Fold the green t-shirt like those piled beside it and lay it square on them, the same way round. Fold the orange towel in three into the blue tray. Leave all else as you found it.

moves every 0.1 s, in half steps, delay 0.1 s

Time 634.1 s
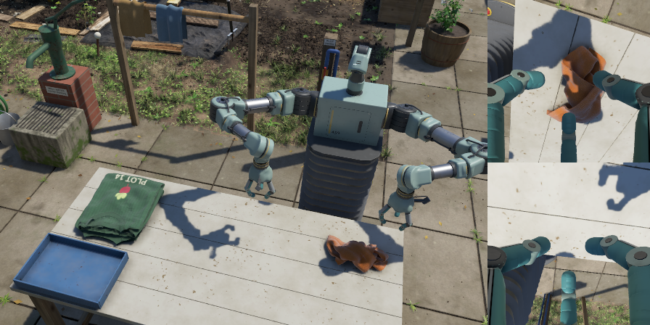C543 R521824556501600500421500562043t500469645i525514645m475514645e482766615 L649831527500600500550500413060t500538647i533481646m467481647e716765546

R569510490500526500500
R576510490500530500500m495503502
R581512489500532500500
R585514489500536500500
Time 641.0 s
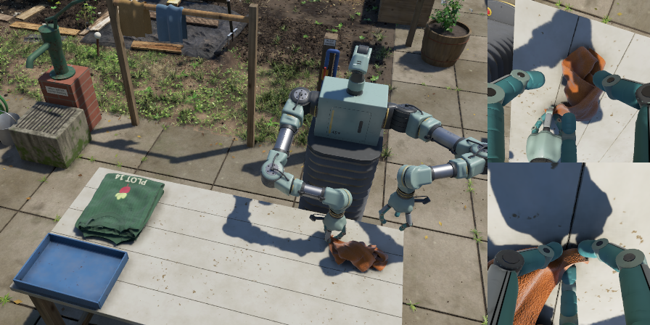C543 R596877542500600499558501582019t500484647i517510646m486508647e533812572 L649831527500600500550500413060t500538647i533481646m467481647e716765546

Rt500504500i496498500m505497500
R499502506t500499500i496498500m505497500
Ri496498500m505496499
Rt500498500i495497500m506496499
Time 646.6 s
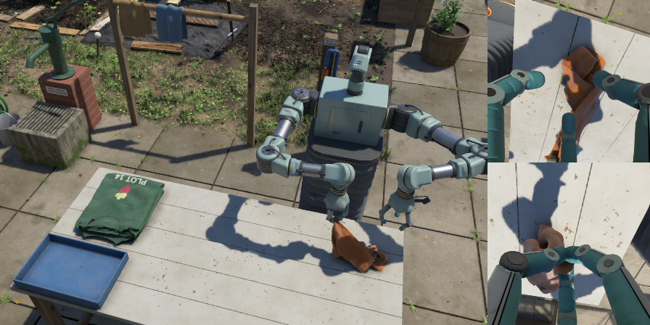C543 R592837537501600494558504581000t500490644i504499645m490502647e527785568 L649831527500600500550500413060t500538647i533481646m467481647e716765546

R478402493485500496500
R479400495483500497500
R478400496483500497500
R478400496480500497500e479446515
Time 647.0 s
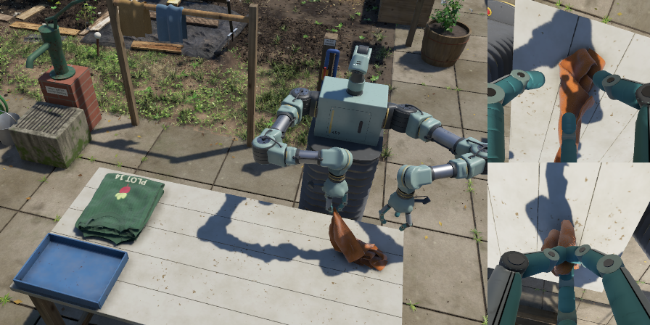C543 R589823536503599486558510581000t500490644i504499645m490502647e524777569 L649831527500600500550500413060t500538647i533481646m467481647e717765546

R476400497480500497500e474450518
R476400497480500497500
R476400497480500497500
R477402499480500497500
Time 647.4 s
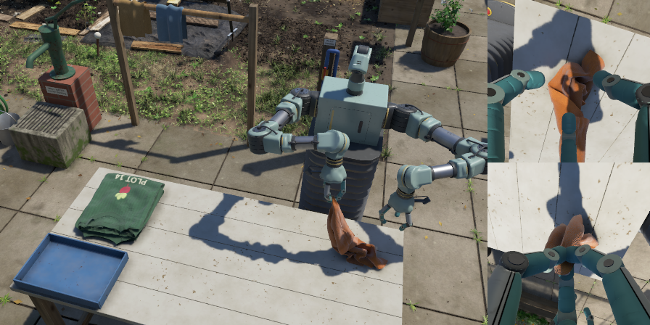C543 R586807534504597475558518579000t500490644i504499645m490502647e520768572 L649831527500600500550500413060t500538647i533481646m467481647e717765546

R478406501482500496500
R478406501482500496500
R477408502482500496500
R478406503480500497500
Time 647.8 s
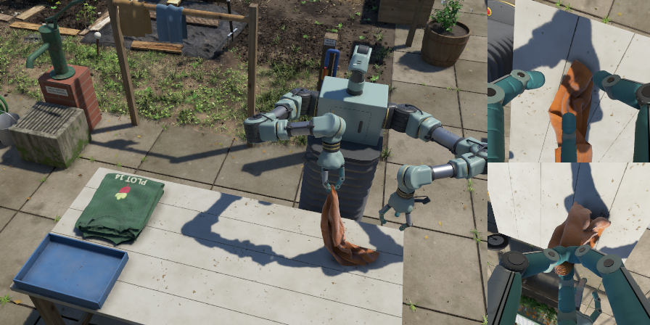C543 R582791534506594465559525577000t500490644i504499645m490502647e516759577 L649831527500600500550500413060t500538647i533481646m467481647e717765546

R476402505478500496500
R476398505478500496500
R475394506477500495500
R473392507475500496500
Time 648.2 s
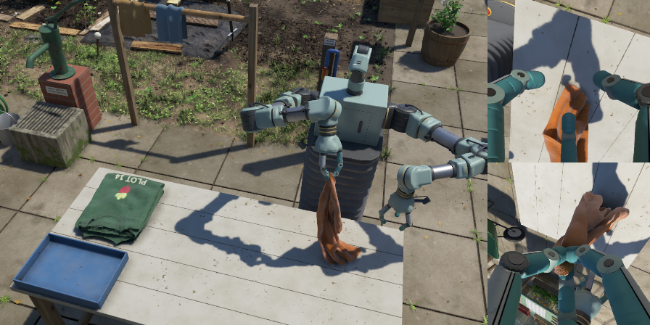C543 R579775533508588454559533574000t500490644i504499645m490502647e513750582 L649831527500600500550500413060t500538647i533481646m467481647e717765546

R473394507475500496500
R473394507474500494500
R475398506474500494500
R475402506475500496500e487476526
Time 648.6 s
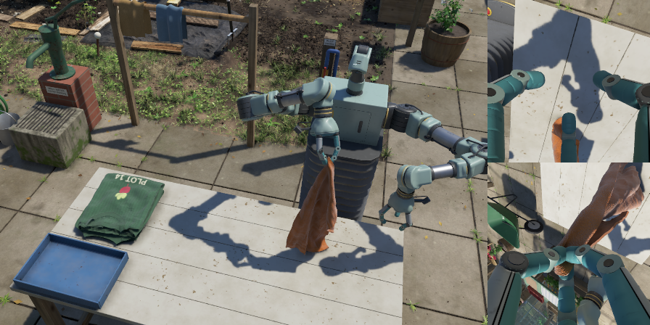C543 R574758534510581442560541568000t500490644i504499645m490502647e510742588 L649831527500600500550500413060t500538647i533481646m467481647e717765546

R477410506478500496500e490478524
R479418505480500497500
R482430506482502496500
R485440506483502497500
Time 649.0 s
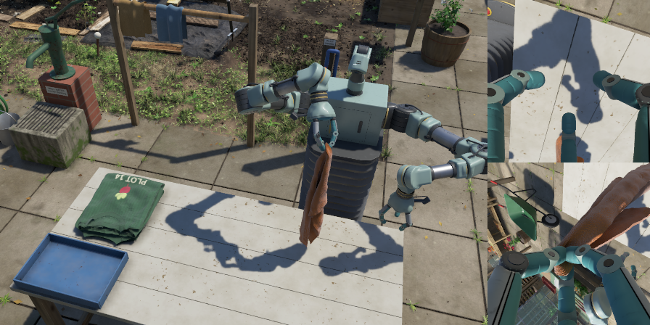C543 R570742534512572431561549562000t500490644i504499645m490502647e508737594 L649831527500600500550500413060t500538647i533481646m467481647e716765546

R489454505486500498500
R491468504
R495482503494500499500
hold
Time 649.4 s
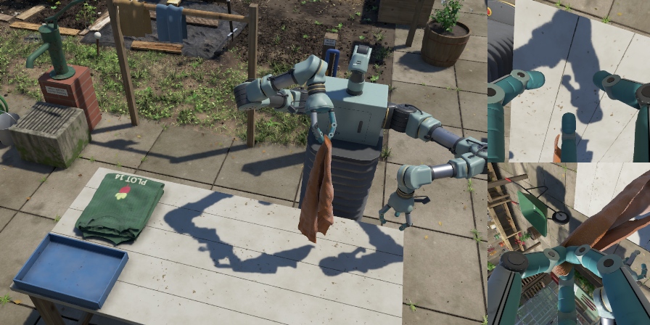C543 R569736534513567427562552559000t500490644i504499645m490502646e507735596 L649831527500600500550500413060t500538647i533481646m467481647e716765546

hold
hold
hold
hold
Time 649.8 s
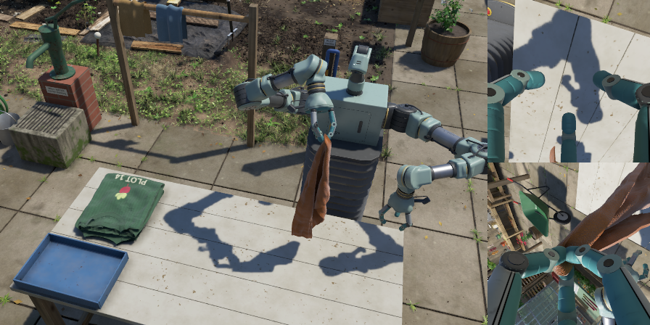C543 R569735534512567427562552558000t500490644i504499645m490502646e507735596 L649831527500600500550500413060t500538647i533481646m467481647e716765546

hold
hold
R499498506
hold
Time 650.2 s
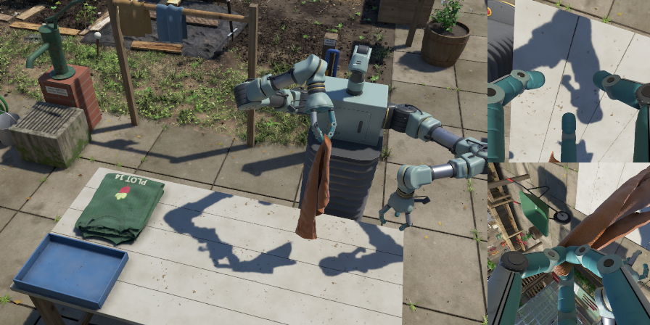C543 R569736534512567427562552558000t500490644i504499645m490502646e507735596 L649831527500600500550500413060t500538647i533481646m467481647e716765546

hold
hold
hold
hold
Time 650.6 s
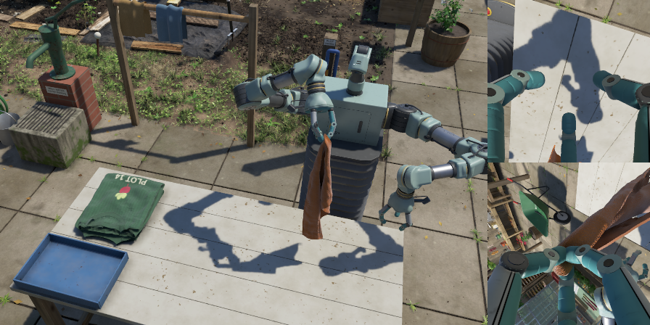C543 R569736534512567427562552558000t500490644i504499645m490502646e507735596 L649831527500600500550500413060t500538647i533481646m467481647e716765546

hold
hold
hold
hold
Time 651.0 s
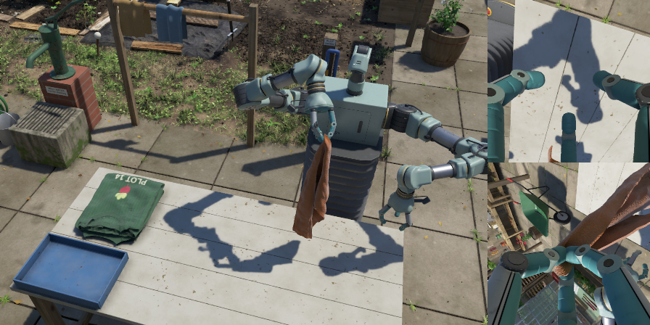C543 R569736534512567427562552558000t500490644i504499645m490502646e507735596 L649831527500600500550500413060t500538647i533481646m467481647e716765546

R500498503
hold
hold
hold
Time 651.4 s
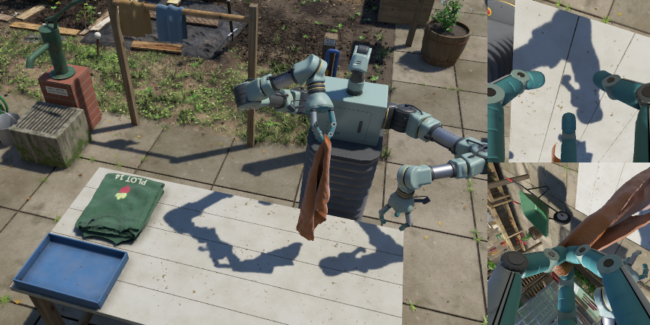C543 R569736534512567427562552558000t500490644i504499645m490502646e507735596 L649831527500600500550500413060t500538647i533481646m467481647e716765546

hold
hold
hold
hold
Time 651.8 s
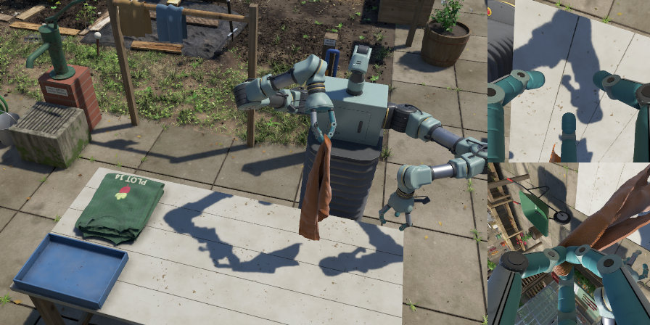C543 R569736534512567427562552558000t500490644i504499645m490502646e507735596 L649831527500600500550500413060t500538647i533481646m467481647e716765546

hold
hold
hold
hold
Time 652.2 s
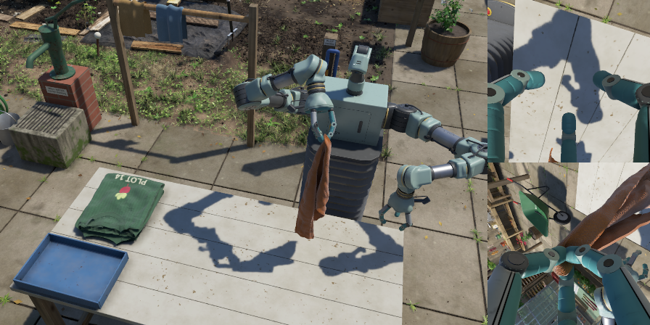C543 R569736534512567427562552558000t500490644i504499645m490502646e507735596 L649831527500600500550500413060t500538647i533481646m467481647e716765546

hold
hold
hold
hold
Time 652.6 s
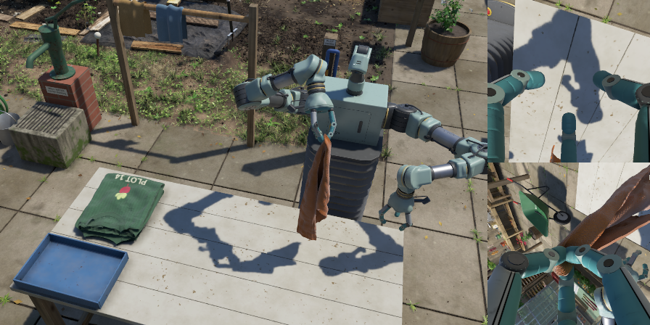C543 R569736534512567427562552558000t500490644i504499645m490502646e507735596 L649831527500600500550500413060t500538647i533481646m467481647e716765546

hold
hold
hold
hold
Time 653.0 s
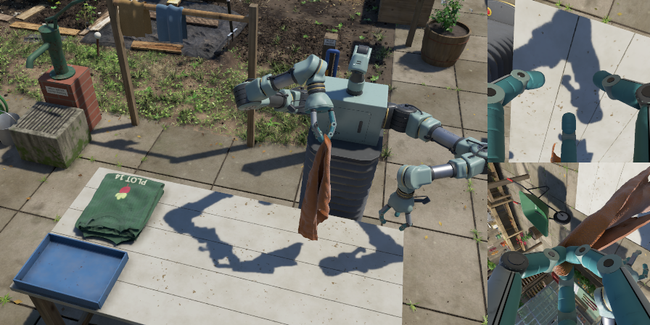C543 R569736534512567427562552558000t500490644i504499645m490502646e507735596 L649831527500600500550500413060t500538647i533481646m467481647e716765546

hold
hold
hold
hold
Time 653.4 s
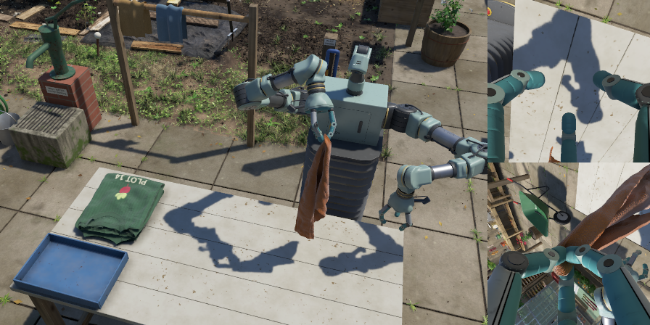C543 R569736534512567427562552558000t500490644i504499645m490502646e507735596 L649831527500600500550500413060t500538647i533481646m467481647e716765546

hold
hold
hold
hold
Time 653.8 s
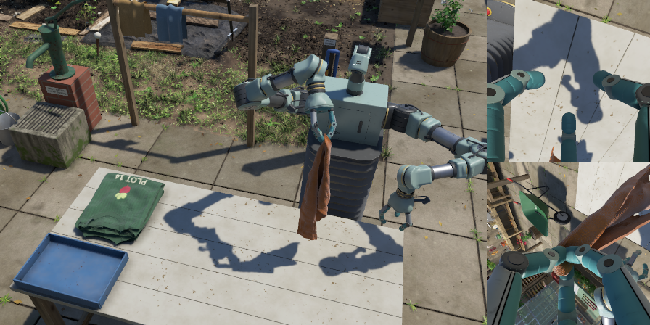C543 R569736534512567427562552558000t500490644i504499645m490502646e507735596 L649831527500600500550500413060t500538647i533481646m467481647e716765546

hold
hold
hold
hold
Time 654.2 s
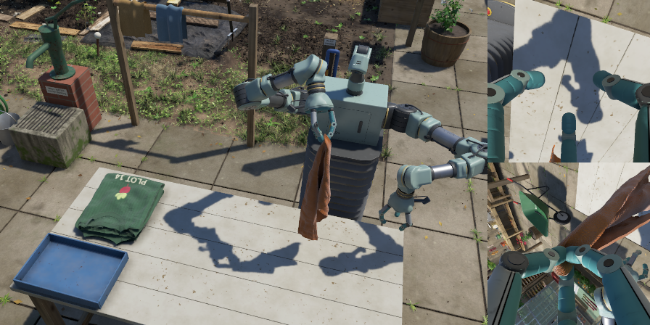C543 R569736534512567427562552558000t500490644i504499645m490502646e507735596 L649831527500600500550500413060t500538647i533481646m467481647e716765546

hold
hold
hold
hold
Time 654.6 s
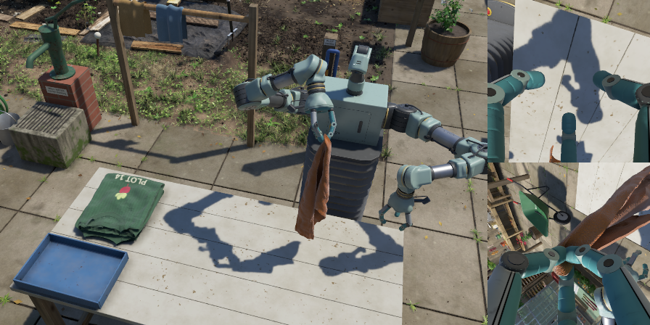C543 R569736534512567427562552558000t500490644i504499645m490502646e507735596 L649831527500600500550500413060t500538647i533481646m467481647e716765546

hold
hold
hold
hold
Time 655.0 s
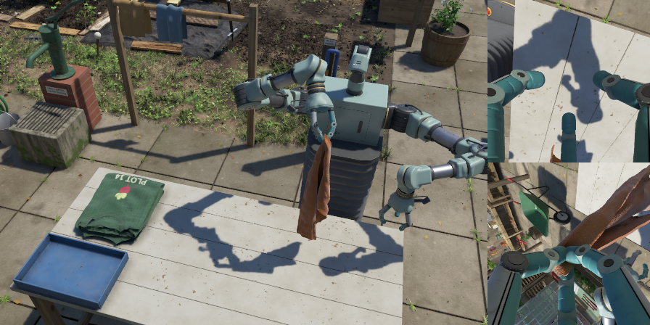C543 R569736534512567427562552558000t500490644i504499645m490502646e507735596 L649831527500600500550500413060t500538647i533481646m467481647e716765546

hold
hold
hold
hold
